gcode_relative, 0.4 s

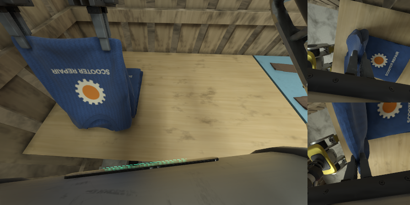R 395 89 1116, -25 4 -97, 95 -15 -26, 8. L 428 305 1115, -25 10 -96, 96 -13 -26, 7. Base. Head -6 57. Camera 109 -7 1260, 54 -5 -84, -10 -99 0

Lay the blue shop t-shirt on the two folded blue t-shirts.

T1 G91 G1 X12.4 Y-1.7 Z0.1 A0.0 B0.0 C0.0 S6.9
T2 G91 G1 X12.2 Y-2.4 Z0.6 A-0.5 B0.0 C0.1 S5.5
